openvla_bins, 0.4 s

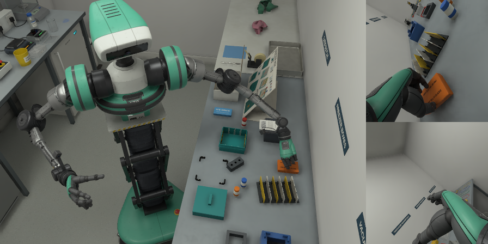R -315 232 1115, 98 -4 -22, -17 49 -85, 96, tips 15 -12 123, 21 106 124, 4 106 125, -13 107 122, -28 104 102. L 535 212 1592, 41 71 57, 19 -68 71, 23, tips 15 -19 125, 15 -71 124, 6 -43 74, -10 -40 66, -21 -39 59. Base. Camera 1329, -4 -71 -70

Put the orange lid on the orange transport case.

124 127 129 128 129 127 255 128 128 128 128 128 128 128 128 128 128 128 128 128 128 128 128 130 130 128 128 128 55 127 127 128 128 127 129 128 128 128 128 128 128 128 128 128 128 128 128
